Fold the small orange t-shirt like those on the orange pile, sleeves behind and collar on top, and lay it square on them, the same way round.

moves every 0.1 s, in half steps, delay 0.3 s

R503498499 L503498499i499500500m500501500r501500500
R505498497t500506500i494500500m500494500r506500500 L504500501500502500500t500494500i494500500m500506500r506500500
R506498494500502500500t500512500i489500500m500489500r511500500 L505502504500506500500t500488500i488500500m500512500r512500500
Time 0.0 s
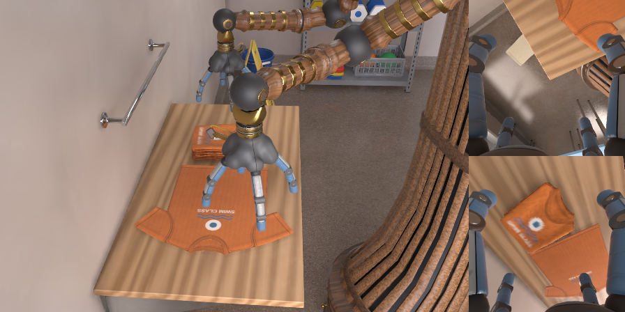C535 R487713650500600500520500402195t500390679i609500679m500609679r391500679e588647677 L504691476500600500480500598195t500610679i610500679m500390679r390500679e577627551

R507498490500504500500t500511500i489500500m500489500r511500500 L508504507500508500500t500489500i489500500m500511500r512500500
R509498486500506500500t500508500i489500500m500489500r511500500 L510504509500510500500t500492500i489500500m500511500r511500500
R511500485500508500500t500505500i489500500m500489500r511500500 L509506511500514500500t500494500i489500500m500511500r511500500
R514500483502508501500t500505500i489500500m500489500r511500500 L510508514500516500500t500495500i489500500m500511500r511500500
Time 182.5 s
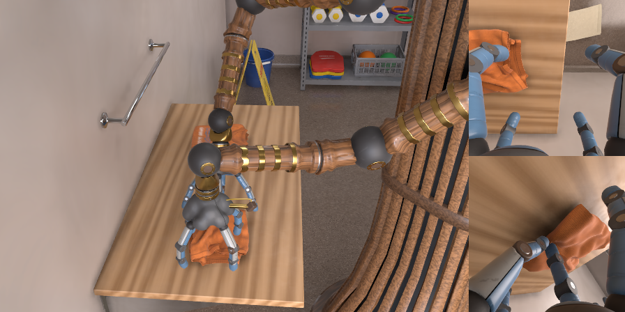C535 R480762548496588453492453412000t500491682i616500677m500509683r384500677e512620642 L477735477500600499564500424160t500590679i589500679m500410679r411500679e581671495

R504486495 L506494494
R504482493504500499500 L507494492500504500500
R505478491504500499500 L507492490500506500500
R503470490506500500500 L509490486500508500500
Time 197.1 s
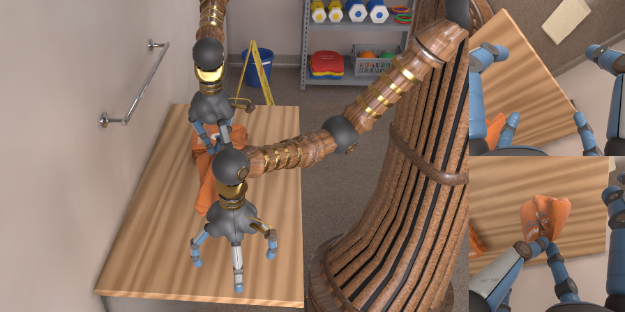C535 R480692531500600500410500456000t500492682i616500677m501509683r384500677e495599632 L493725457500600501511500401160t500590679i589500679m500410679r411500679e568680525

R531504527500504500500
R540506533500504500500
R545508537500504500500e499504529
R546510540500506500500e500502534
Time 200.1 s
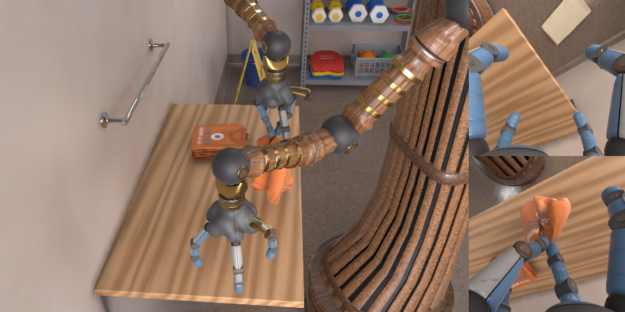C535 R526703569500600500404500473000t500492682i616500677m502509683r384500677e497604665 L493725457500600500511500401160t500590679i589500679m500410679r411500679e568680525

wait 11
R498504499
R494512498
R489520496
R483526495
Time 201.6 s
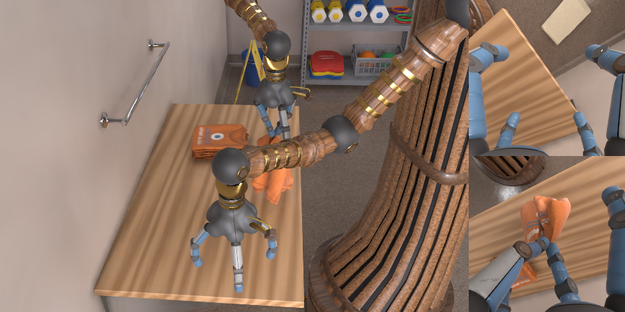C535 R525703569500600500404500473000t500492682i616500677m502509683r384500677e497604665 L493725457500600500511500401160t500590679i589500679m500410679r411500679e568680525

R477530495
R473532494
R467528492e500512492
R466524489e499506491
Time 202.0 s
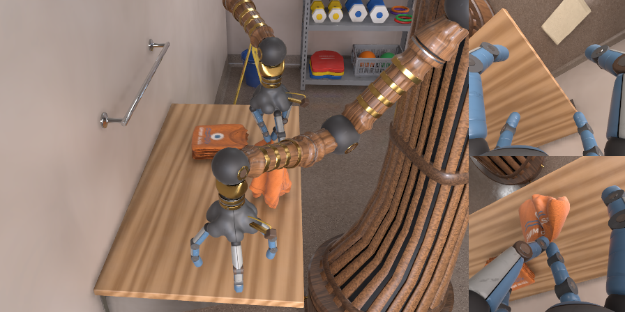C535 R520710568500600500404500473000t500492682i616500677m502509683r384500677e498608664 L493725457500600500511500401160t500590679i589500679m500410679r411500679e568680525

R464520489
R459518489
R457514489
R456514488
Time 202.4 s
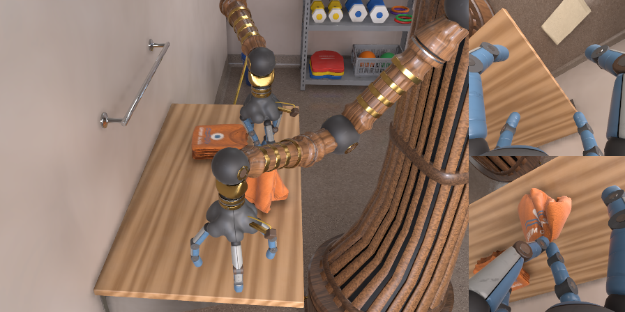C535 R513715566500600500404500473000t500492682i616500677m502509683r384500677e498610663 L493725457500600500511500401160t500590679i589500679m500410679r411500679e568680525

R456514488e498504487
R456514488e498506485
R457514489e499508483
R457514489e499510483
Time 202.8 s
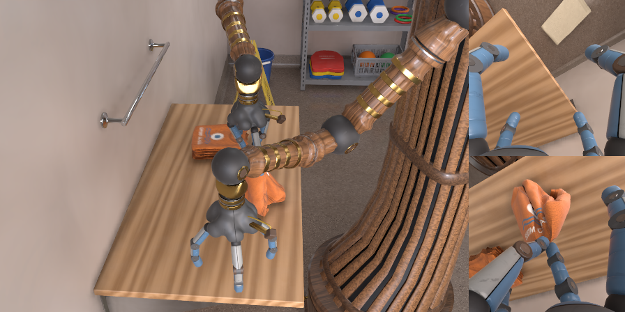C535 R503719563501600500404501473000t500492682i616500677m502509683r384500677e498612660 L493725457500600500511500401160t500590679i589500679m500410679r411500679e568680525

R457514489e499510483
R459514489e500512481
R466512489e500510481
R471510491
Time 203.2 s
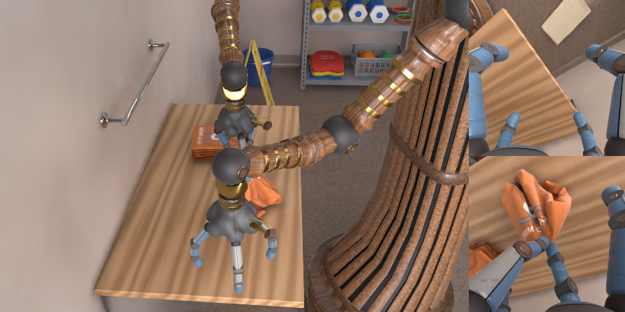C535 R492723560501600500404501473000t500492682i616500677m502509683r384500677e497613657 L493725457500600500511500401160t500590679i589500679m500410679r411500679e568680525

R477506495
R484504497
R492502498
hold
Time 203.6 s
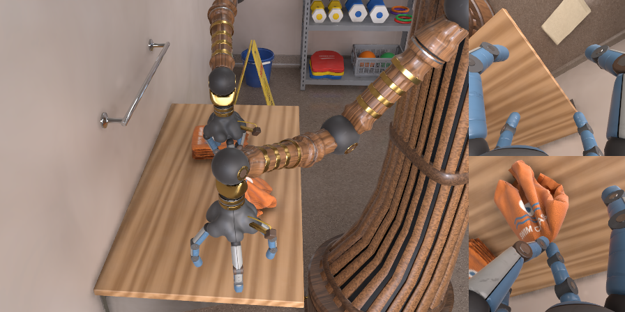C535 R485725558501600500404501473000t500492682i616500677m502509683r384500677e497615654 L493725457500600500511500401160t500590679i589500679m500410679r411500679e568680525

hold
hold
hold
hold
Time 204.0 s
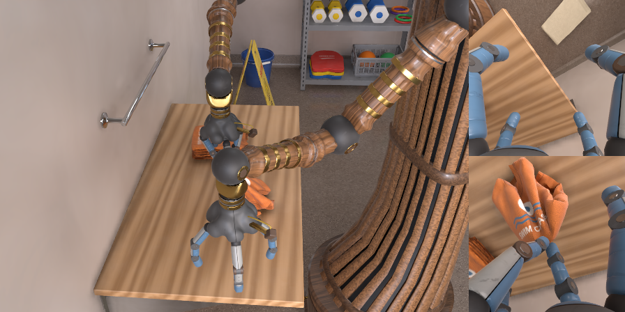C535 R484726558500600500404500473000t500492682i616500677m502509683r384500677e497615654 L493725457500600500511500401160t500590679i589500679m500410679r411500679e568680525

hold
R498500499
R490504497
R485508495
R478512495
R473516494
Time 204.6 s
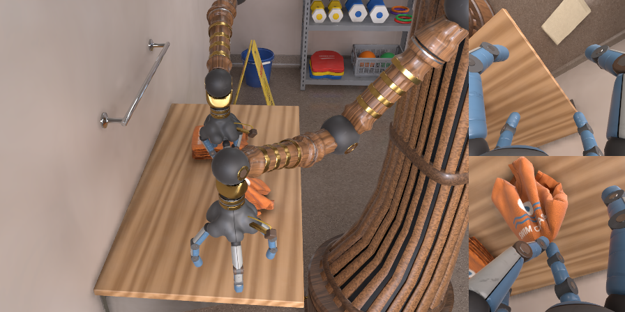C535 R483726558500600500404500473000t500492682i616500677m502509683r384500677e497616653 L493725457500600500511500401160t500590679i589500679m500410679r411500679e568680525

R467520492e500510473
R465522491
R465524491
R469526492
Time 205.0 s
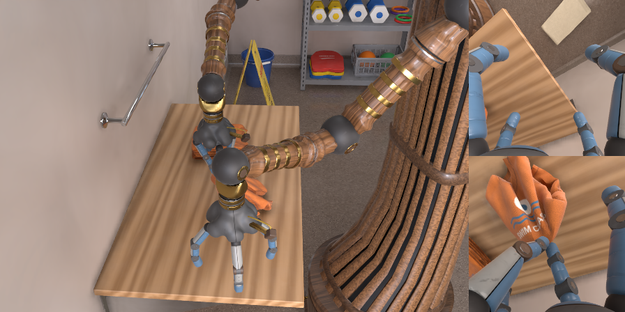C535 R476731556500600500404501473000t500492682i616500677m502509683r384500677e498618650 L493725457500600500511500401160t500590679i589500679m500410679r411500679e568680525

R471528493
R471528491
R471530491
R471532493
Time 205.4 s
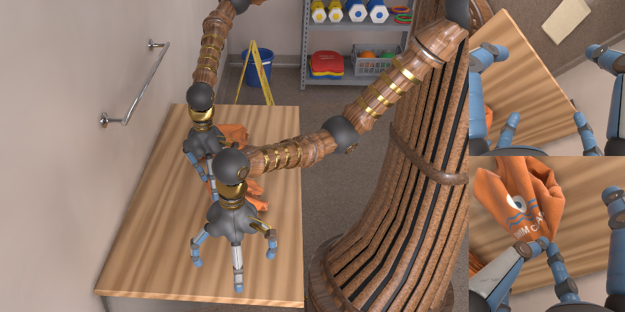C535 R469736554501600500404501473000t500492682i616500677m502509683r384500677e499622645 L493725457500600500511500401160t500590679i589500679m500410679r411500679e568680525

R473532494e507522464
R475532494e508522463
R475534492e512526462
R477536495e514528462
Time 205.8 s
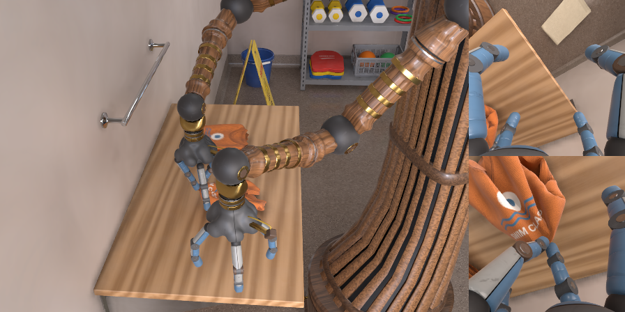C535 R462745552501600500404501473000t500492682i616500677m502509683r384500677e500627638 L493725457500600500511500401160t500590679i589500679m500410679r411500679e568680525

R478536495
R480536496
R481534494
R485532495
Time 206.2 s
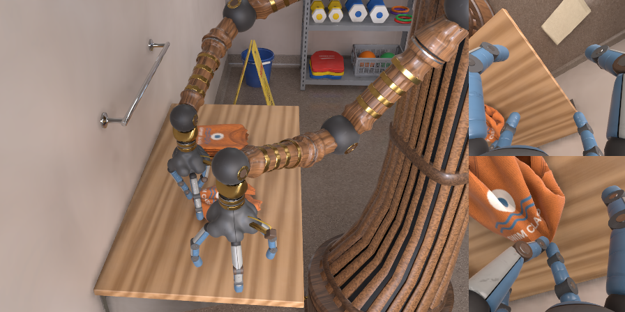C535 R457752551501600500404501473000t500492682i616500677m502509683r384500677e502632631 L493725457500600500511500401160t500590679i589500679m500410679r411500679e568680525

R489524496
R494518500
R496512501
hold
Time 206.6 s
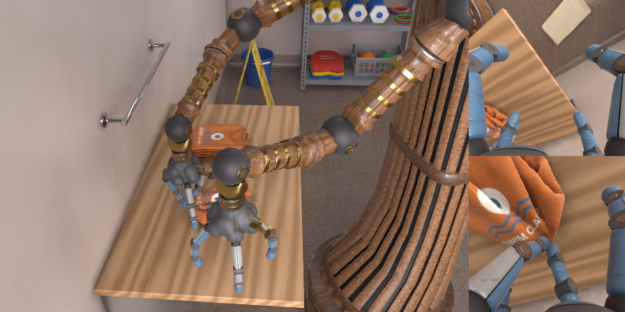C535 R453760549501600500404501473000t500492682i616500677m502509683r384500677e506638624 L493725457500600500511500401160t500590679i589500679m500410679r411500679e568680525

R502500501
hold
hold
Rt500529480m498456469
